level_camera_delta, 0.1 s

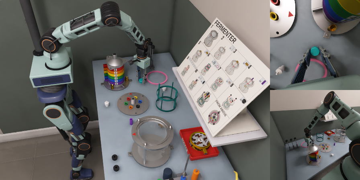R 43 1043 1278, 0 100 -1, -70 1 71, 34. Base. Camera 1065, 0 67 75, 100 0 0

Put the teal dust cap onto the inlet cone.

R500496500500500500466 B500500500
